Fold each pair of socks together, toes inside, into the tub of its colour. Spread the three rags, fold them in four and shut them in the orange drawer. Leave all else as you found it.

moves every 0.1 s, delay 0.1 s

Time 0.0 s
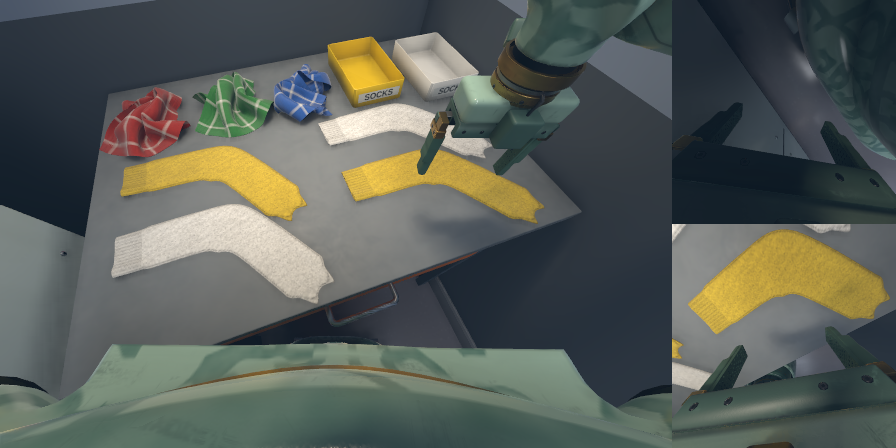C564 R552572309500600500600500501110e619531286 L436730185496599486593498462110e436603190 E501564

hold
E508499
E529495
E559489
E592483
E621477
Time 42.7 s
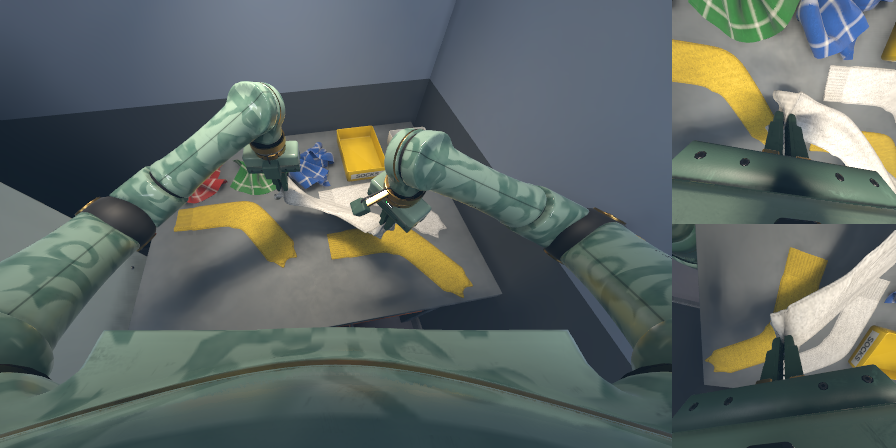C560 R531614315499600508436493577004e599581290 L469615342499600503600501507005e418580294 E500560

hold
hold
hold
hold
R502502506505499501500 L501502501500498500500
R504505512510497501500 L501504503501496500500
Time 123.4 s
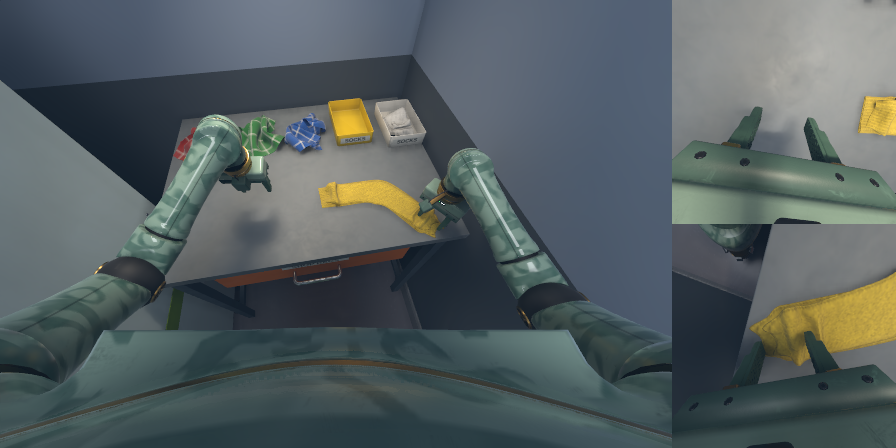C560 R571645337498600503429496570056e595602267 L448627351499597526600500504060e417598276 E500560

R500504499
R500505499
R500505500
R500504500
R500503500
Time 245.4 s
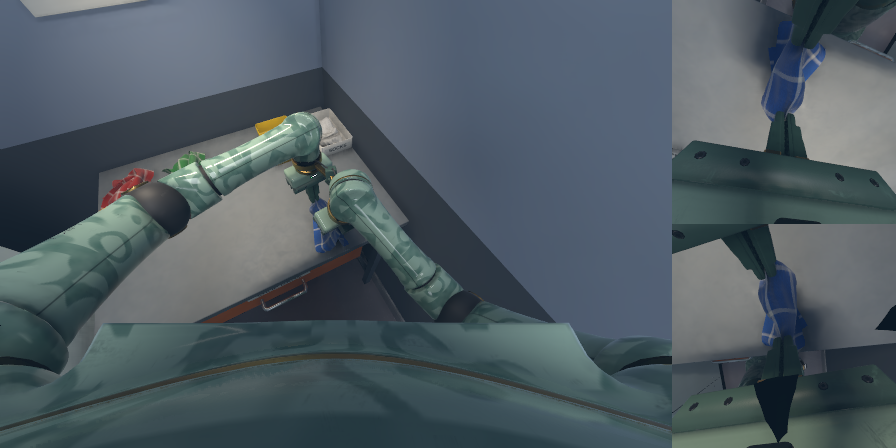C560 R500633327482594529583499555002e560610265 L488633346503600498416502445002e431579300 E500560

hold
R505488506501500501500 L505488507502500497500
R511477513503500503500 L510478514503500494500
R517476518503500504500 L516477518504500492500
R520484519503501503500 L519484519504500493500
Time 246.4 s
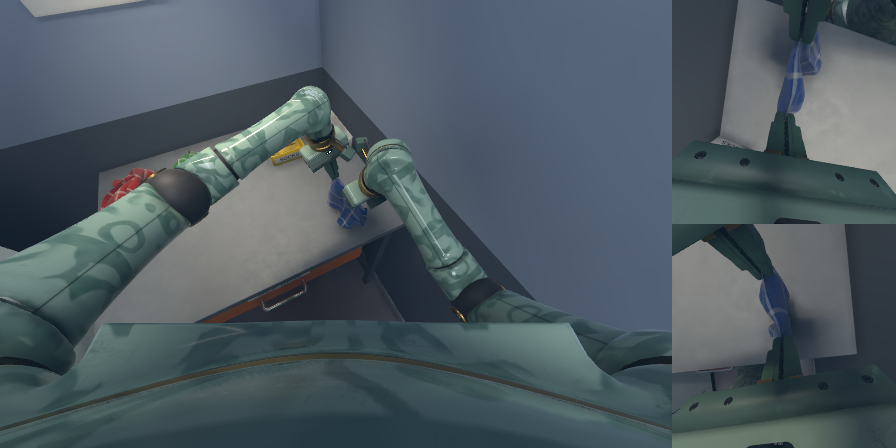C560 R517623341481591536584495555002e568607271 L504624362522597509419524447002e441575303 E500560

R540499524502500497500 L540499524506499492500
R527498516502500498500 L527499516
hold
hold
hold
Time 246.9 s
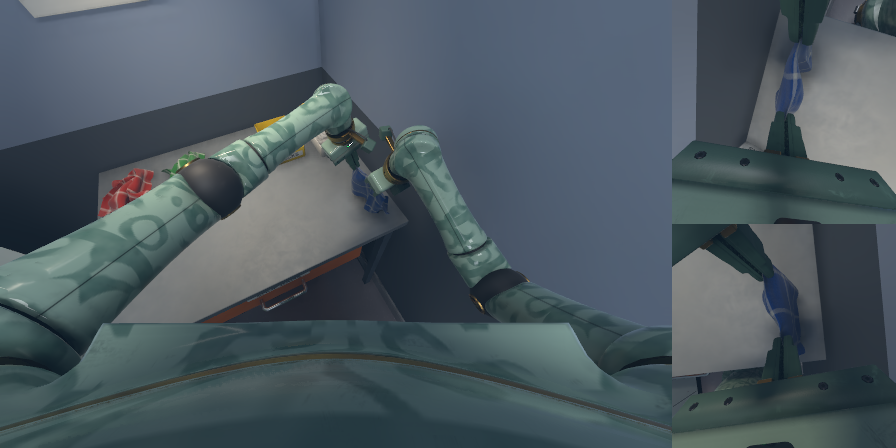C560 R530623350484591538583492555002e577605275 L517624370530594515422534448002e456571304 E500560

R500500499
hold
R501500499 L501499500
R501500499 L501499500
hold
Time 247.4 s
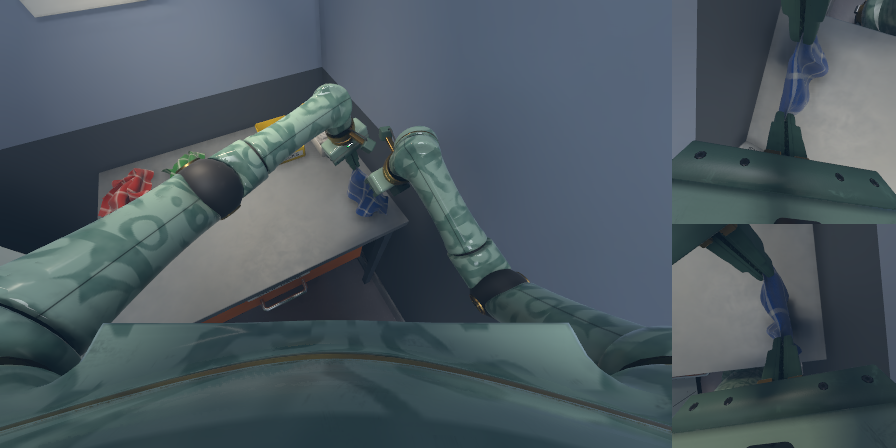C560 R530623350484591538583492555002e577605274 L517624370530594515422534448002e456571304 E500560

hold
hold
hold
hold
R500500500
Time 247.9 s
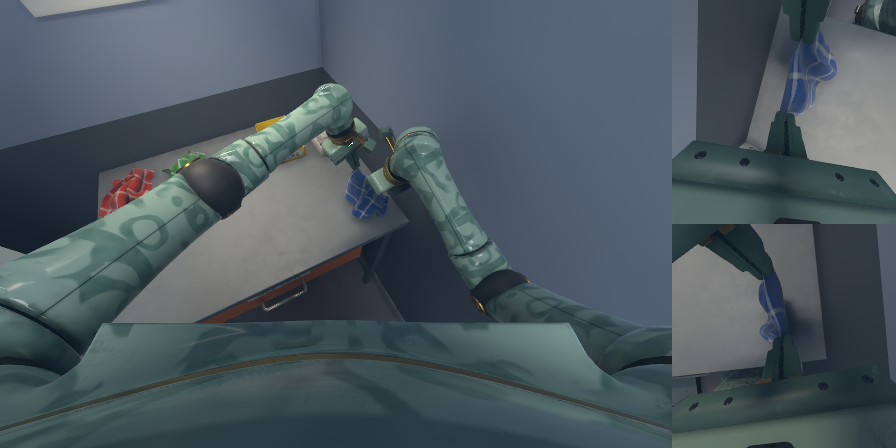C560 R530623350484591538583492555002e577605274 L517624370530594515422534448002e456571304 E500560

hold
hold
hold
hold
hold
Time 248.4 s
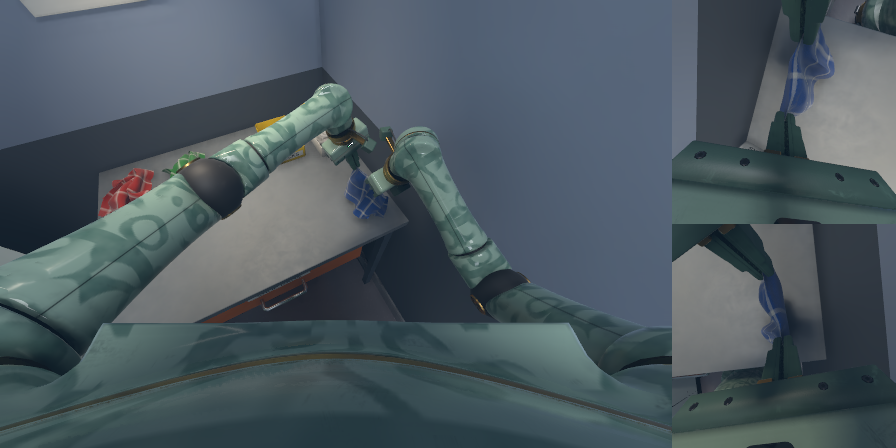C560 R530624350484591538583492555002e577605274 L517624370530594515422534448002e456571304 E500560

hold
hold
hold
hold
hold
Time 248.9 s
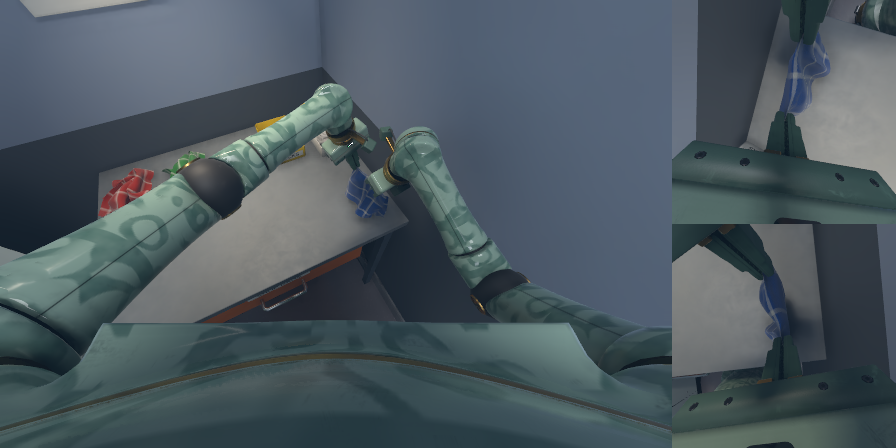C560 R530624350484591538583492555002e577605274 L517624370530594515422534448002e456571304 E500560

hold
hold
hold
hold
hold
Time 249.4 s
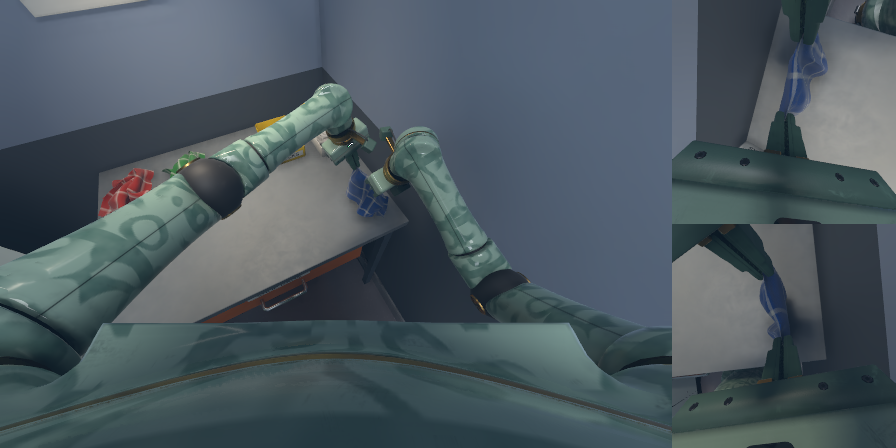C560 R530624350484591538583492555002e577605274 L517624370530594515422534448002e456571304 E500560

hold
hold
hold
hold
hold
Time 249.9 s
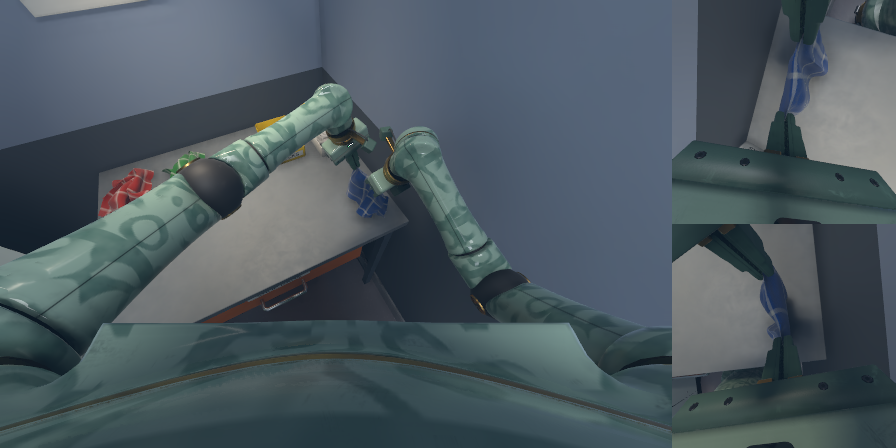C560 R530624350484591538583492555002e577605274 L517624370530594515422534448002e456571304 E500560

hold
hold
hold
hold
hold
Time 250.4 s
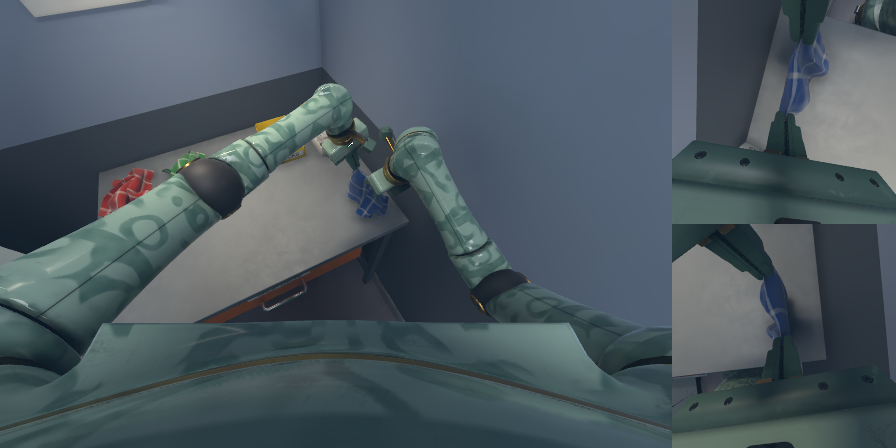C560 R530624350484591538583492555002e577605274 L517624370530594515422534448002e456571304 E500560

hold
hold
hold
hold
hold
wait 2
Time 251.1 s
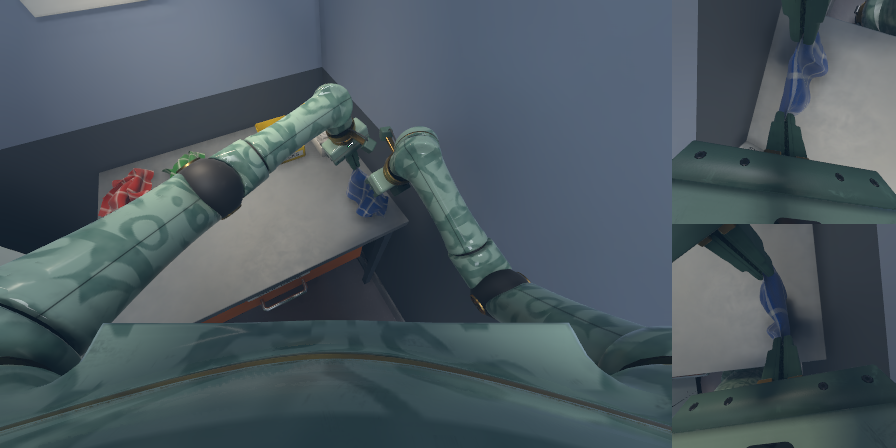C560 R530624350484591538583492555002e577605274 L517624370530594515422534448002e456571304 E500560

hold
hold
R495506496501500499500 L495506496
R490511493501500498500 L490512493
R486512490502500497500 L485513490501500499500
R484509489502500497500 L484510489501500498500
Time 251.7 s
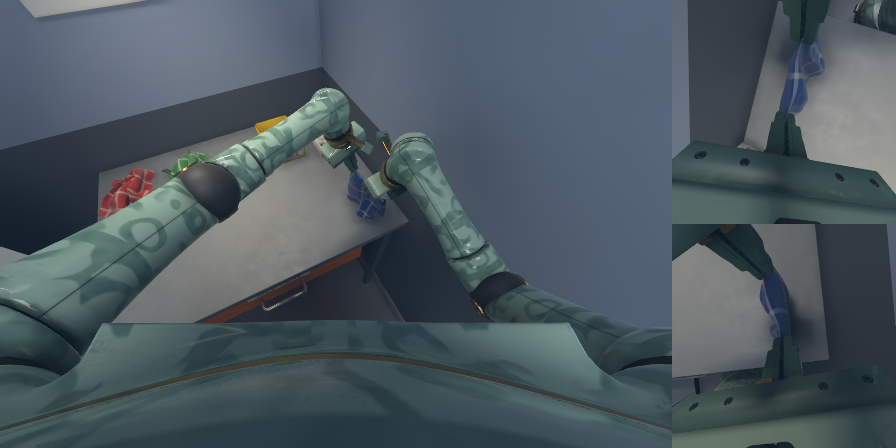C560 R528626348485591539583490555002e576606273 L515626369530594516422534448002e453573304 E500560

R482507488502500497500 L483509488501500497500
R480508487502500497500 L481509487501501497500
R480513487503500495500 L480513486502500496500
R479517487504500493500 L479517486503500495500
R478522485505500493500 L478522486504500494500
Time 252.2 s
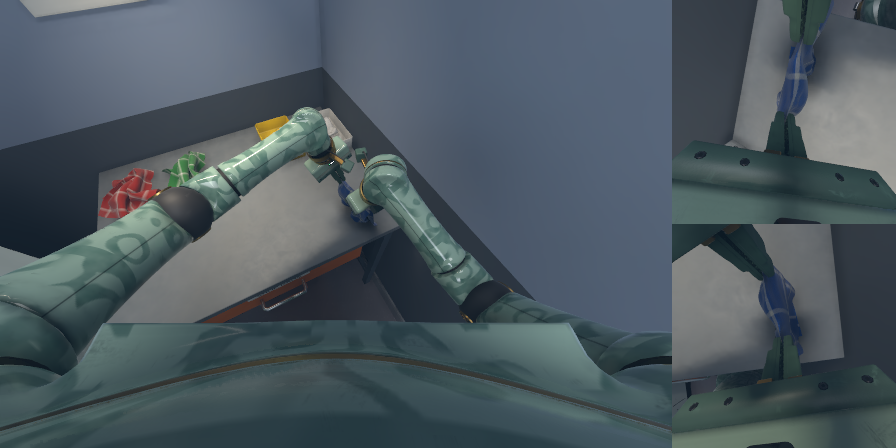C560 R519632342491590543582483554002e571608269 L506632362535592518423539449002e438582298 E500560

R477524485506499493500 L478524486504500494500
R477526485507499493500 L478526485504500493500
R477527484508499493500 L477527484505500492500
R478525485508498493500 L478527485505500492500
R480523486508498493500 L479524487505500492500
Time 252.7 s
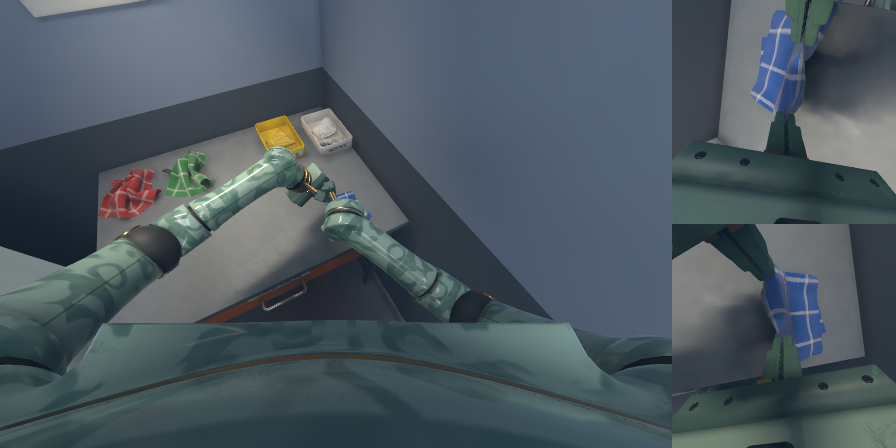C560 R507645334502585553579466551002e565611265 L494645354545586525429552453002e422593286 E500560

R483520488506499494500e488500498 L483520489504500494500
R486515491504500495500 L487516491504500495500
R490511493503500496500 L490512493503500496500
R493508494502500496500 L492508494502500496500
R496505497 L496504497
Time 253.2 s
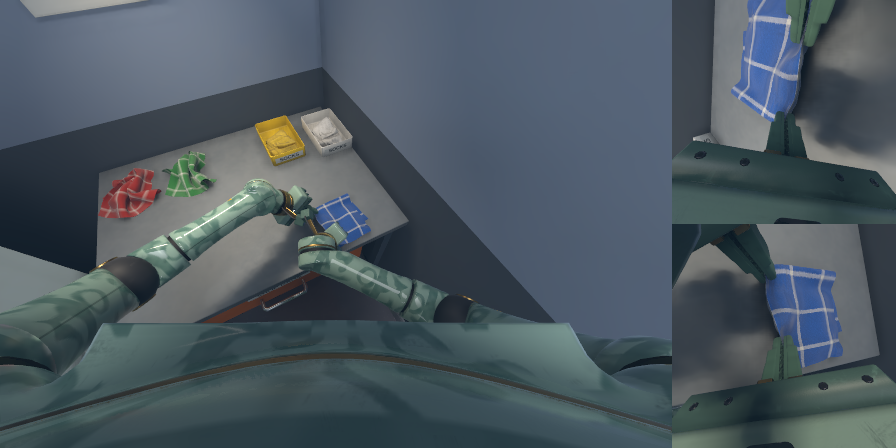C560 R499655329510578561574452548002e558611263 L486655349554578531435563457002e414598275 E500560

L499501499501500499500
hold
R501499500
R500499499500500501514 L500500499499500501514
R498499498499500503500 L498499498497500505500
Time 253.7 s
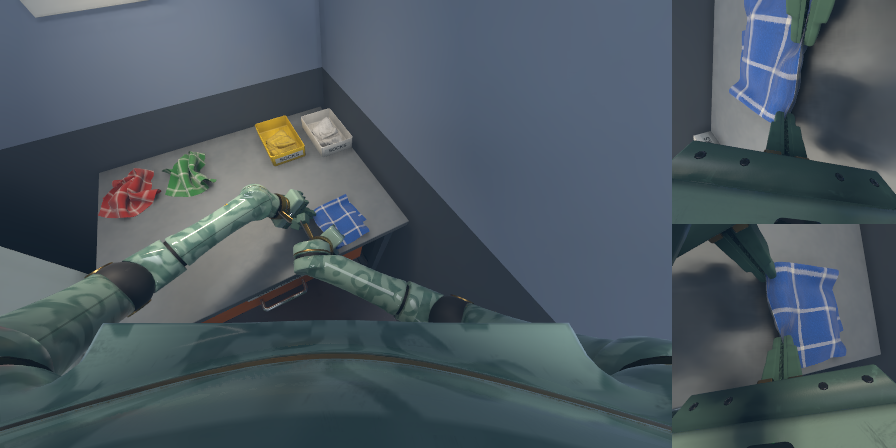C560 R497656328512578562573450548002e557611263 L485656348556576532436564458002e413598273 E500560

R496498497497500506530 L497498497494500509518
R494498496495500508500 L494498496493500511500
R492499494494500508500 L491499494492500512500
R486500491494500509500 L486500491492500513500
R480501487493500511500 L481500488492500513500
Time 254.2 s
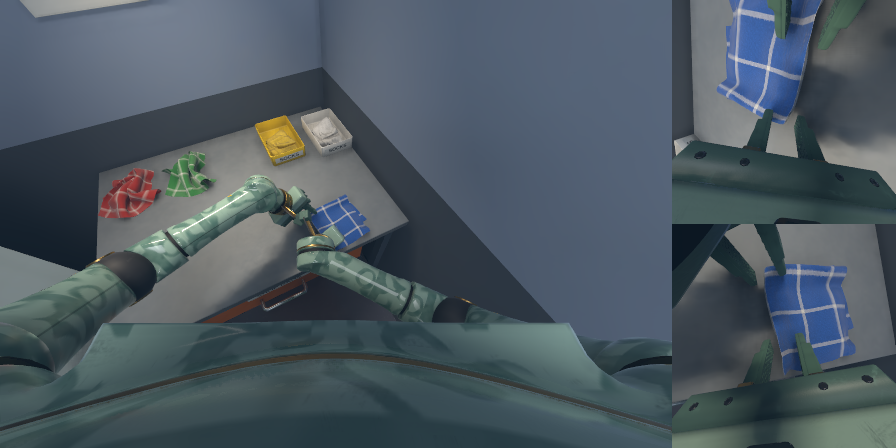C560 R495656326504582557577461551032e558611262 L482656346543587524427549452031e414596277 E500560

R479501486492500512500 L479501487492500512500
R481500487492500512500 L480499488492500511500
R486494491493500511500e503501500 L486493490493500510500
R492485495494500511500e505500501 L492484494494500509500
R495474497494500510500e504500499 L495475496494501509500
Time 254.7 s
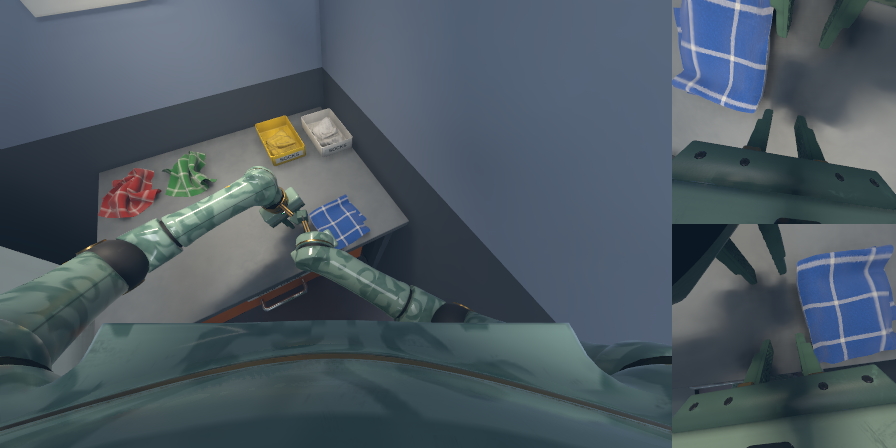C560 R486655320486588545583485554032e557612260 L473655341524596511420526447031e412592281 E500560

R496469497494500509500 L497468498495501508500
R497478498496500506500 L498478499
L499491499
L500499499499500500500
L501499500
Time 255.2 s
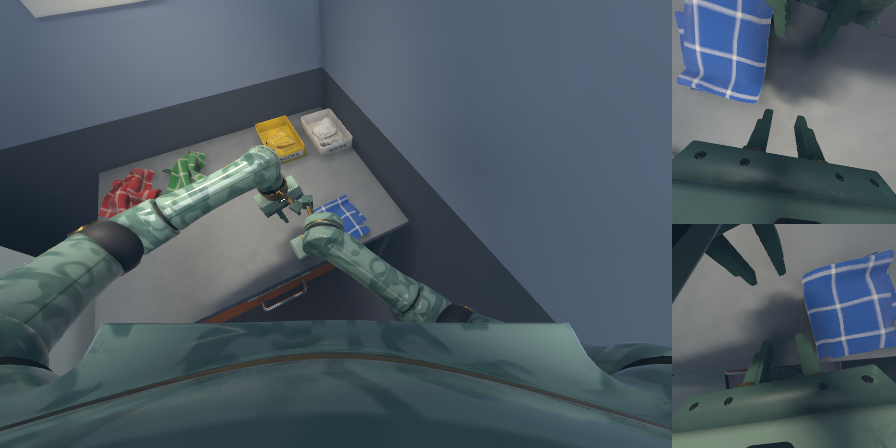C560 R484644319475589538584500555032e557612259 L471645339514599505417514446031e411586286 E500560

hold
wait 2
R500499500
R499499500
hold
hold
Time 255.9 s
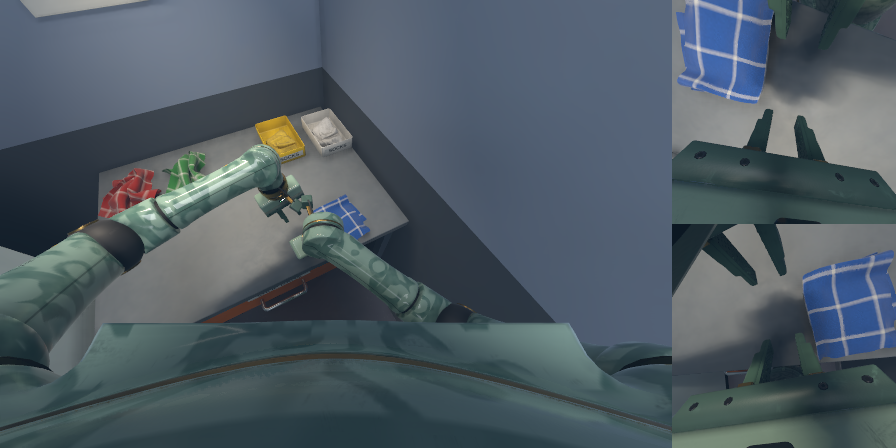C560 R484644319475589538584500555032e557612259 L471645339514599504417514446031e412586287 E500560

hold
R504498505500501500500 L500498503500493499500
R507496511500502500500 L501495507500486497503
R509495514500502500500 L500494509500483496500
R509495514500503500503 L500494509500483496500
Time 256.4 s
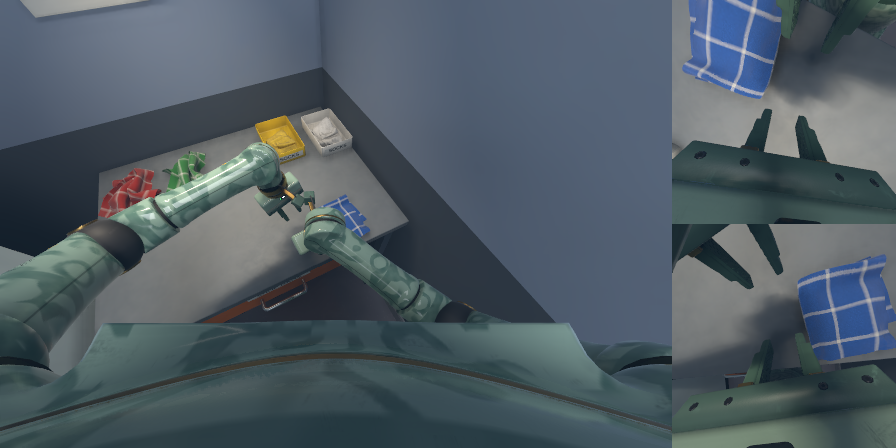C560 R485643322475589538585500553032e557612260 L471643341516599506425516436034e411586287 E500560

R509496513500503500500 L500494509499483495500
R508496513500503500500 L500494509499484495500
R508496513 L500494509500484496500
R508495513501502500500 L500494509500483496503
R509495513501503500500 L500494509500484496500
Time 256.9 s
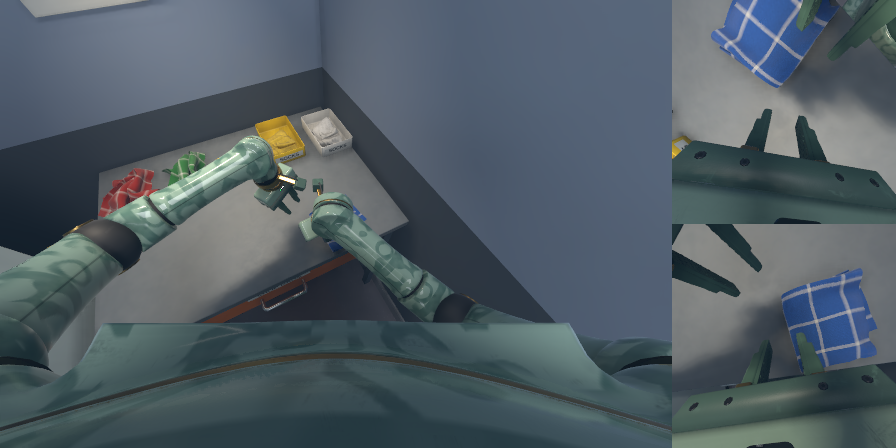C560 R490641329477589539587500550035e558611264 L471640346521597511450521416034e411586286 E500560

R509495513500503500500 L500494509500484496500
R508495513500503500503 L500494509500483496500
R508495513500503500500 L500494509500483496500
R508496512500502500500 L500494509500484496500
R509495513500502500500 L500493510500484496503
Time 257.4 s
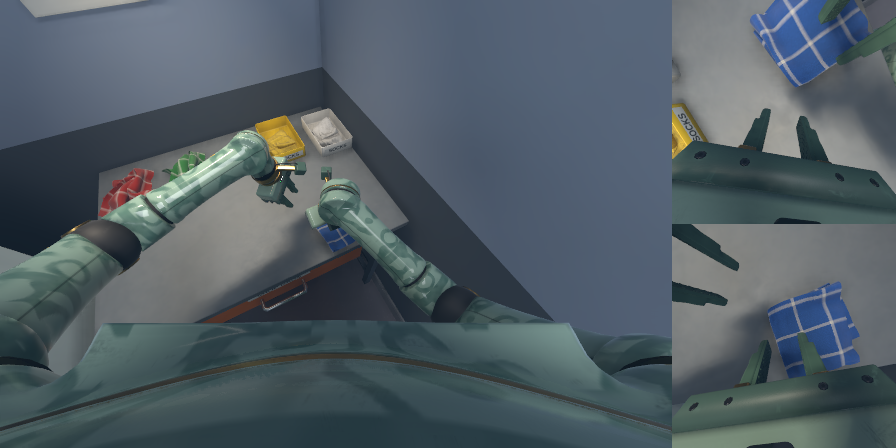C560 R494639336479589541589500545038e558609267 L471638351524595518479523405037e411586286 E500560

R509495513501503500500e504496509 L499494510500484496500
R509495513501503500500 L499494509500483496500
R508496513500503500503 L500494508499483495500
R508495513 L500493509500484495500
R508495513500502500500 L499494510500484496500
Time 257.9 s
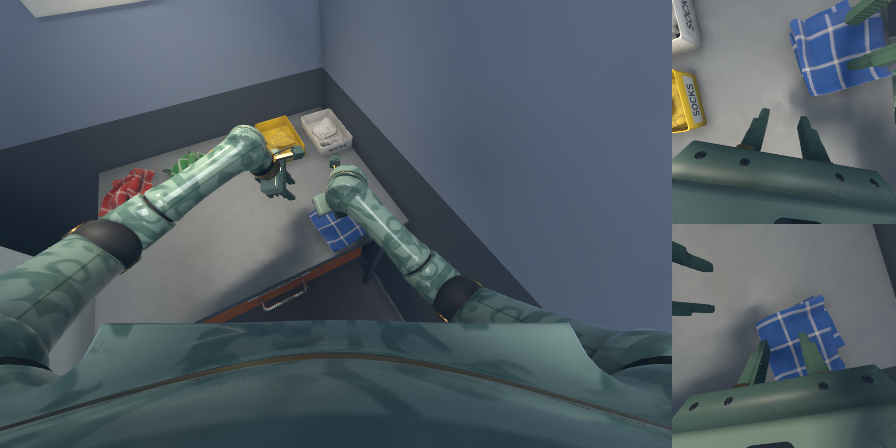C560 R498636344481589542591500541041e559607271 L471634356526593525511522403040e411586286 E500560

R509495513500503500500 L499495509500484496503
R508495513501503500500 L499494509500483496500
R508495512501503500500 L499494509499483496500
R509495513500503500503 L499493509499483496500
R509495513500502500500 L499494509500484496500
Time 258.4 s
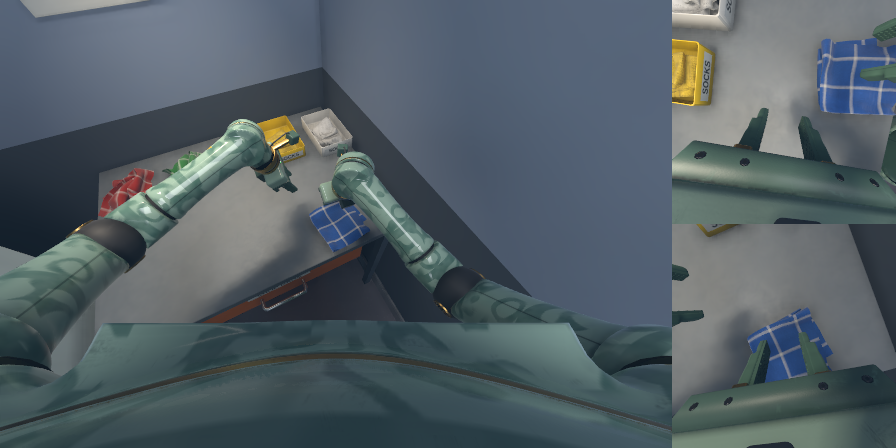C560 R503634351483589543593500536041e560605275 L470631361524592531541520411043e412586287 E500560

R508496513500502500500 L499494509500484496500
R508496513500503500500 L499494509500484496500
R508495513500503500500 L499493509500484496500
R508495513501503500500 L499494509500483496503
R508495513501502500503 L499494509500483496500
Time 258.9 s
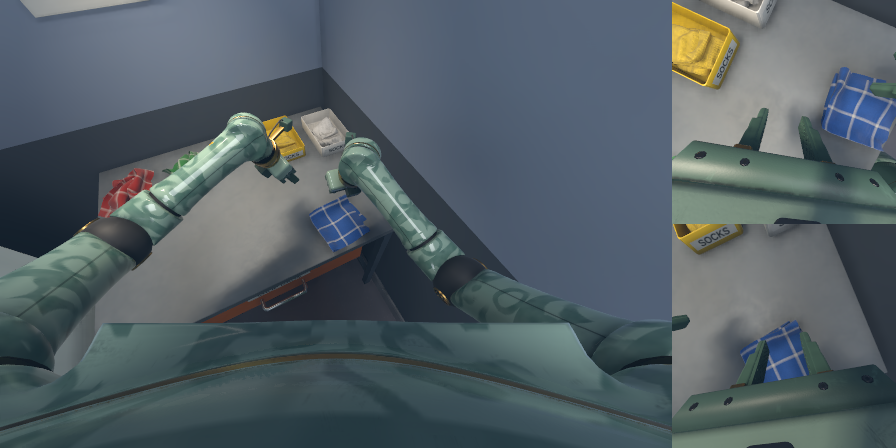C560 R507632358485589544595500532044e560603279 L469628366521590538567515428043e414586288 E500560

R509495513500502500500 L499494509500483496500
R509495512500503500500 L499494509500484496500
R508495513500503500500 L499494509500484496500
R508495513500503500500 L499494508500483496500
R508495513501502500500 L498494508499483496500
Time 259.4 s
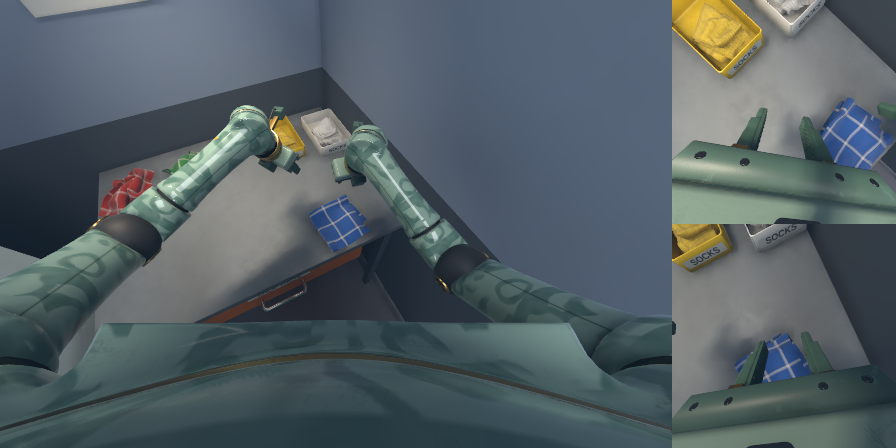C560 R511630365487589544596500527047e560600283 L469625371515589543587509452046e418587290 E500560

R509495512501502500500 L498494508499484496503
R509495512500503500503 L499493509500484496500
R508495513500503500500 L499494509500484496500
R507496512500502500500 L498494508500484496500
R505497507 L499496504500490498500
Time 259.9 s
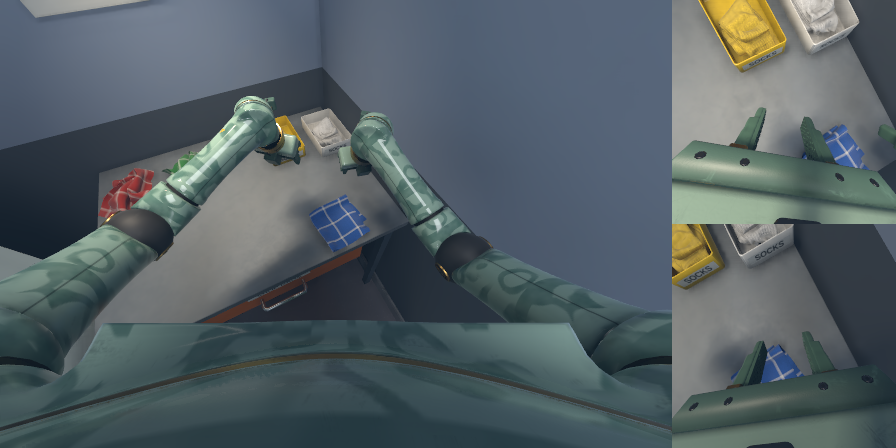C560 R516627372489588545597500523050e560596287 L468623376508589546598501480049e422586292 E500560

R502498502500501500500
hold
hold
hold
hold
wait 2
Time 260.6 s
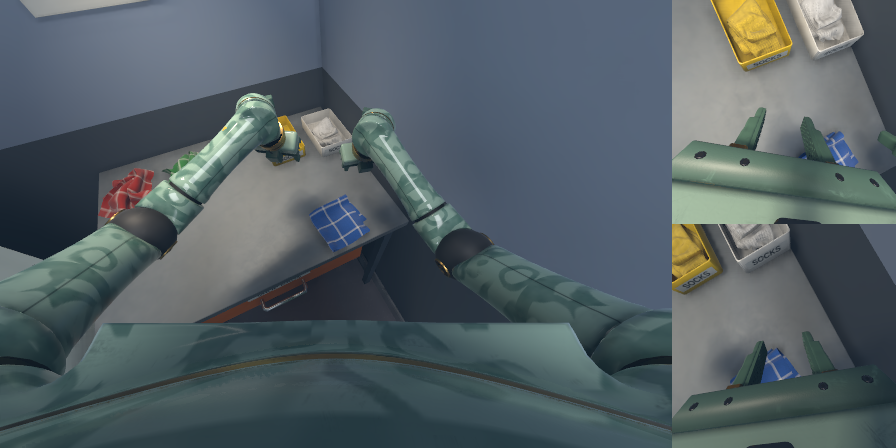C560 R516627373490588545598500522050e560595289 L468622377507589546599500485049e424586293 E500560

L499499500
hold
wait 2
Le506507496
Le515515492
Le522519490
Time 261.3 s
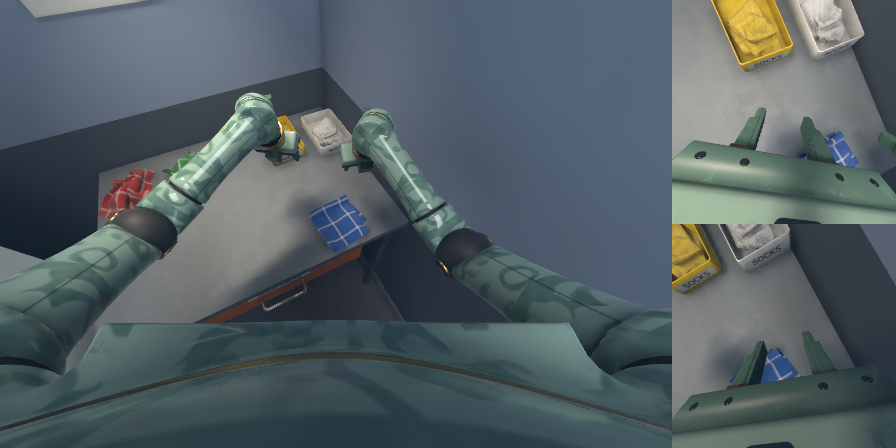C560 R516627373490588545598500522050e560595288 L467622377507588546599500485049e424587292 E500560

Le525517490
Le527515490
Le529513490
L500500499e523509492
Le511504496
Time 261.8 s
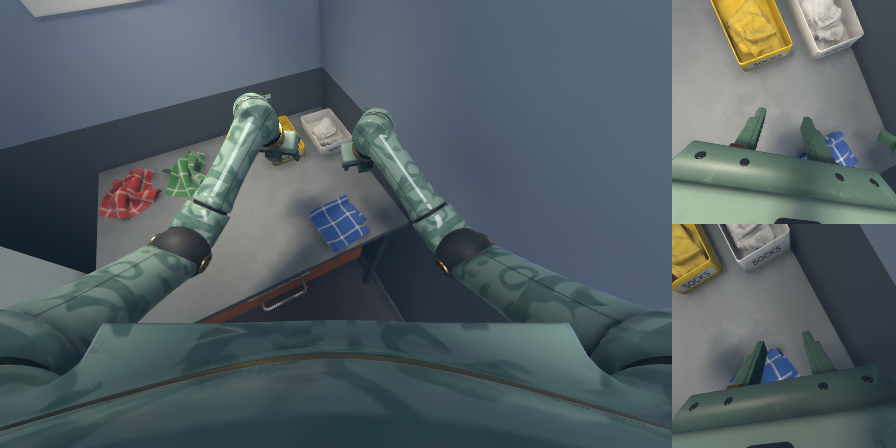C560 R516627373490588545598500522050e560595289 L467621377507589546599500485049e438595287 E500560

hold
hold
hold
hold
B501501503
B504504512
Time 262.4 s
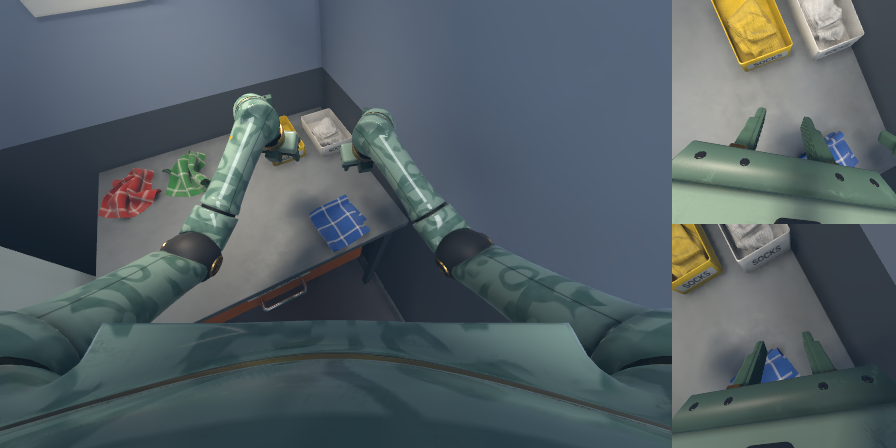C560 R516627373490588545598500522050e560595288 L467622377507588546599500485049e440596287 E500560

B509508523
B513511533
B516515542
R500500500 B519518551
B522520558
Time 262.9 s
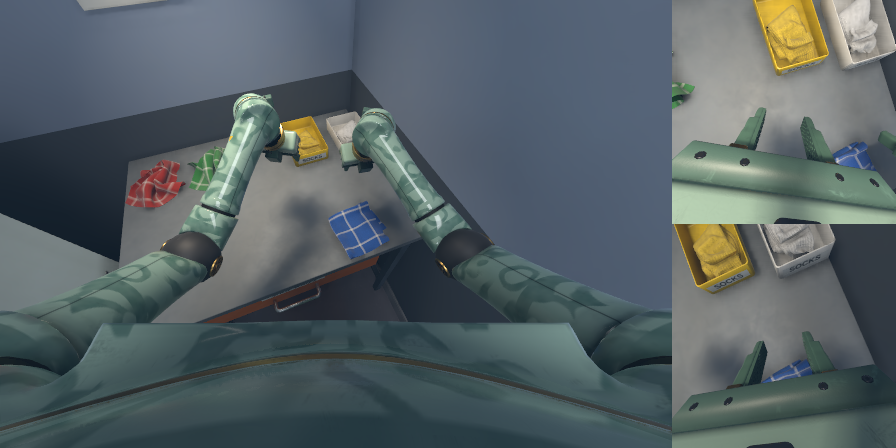C560 R516627373489588545598500522050e562595286 L467622377507588546599500485049e442596286 E500560

B523522563
B524523565
B524523566
B524523566
B523522562
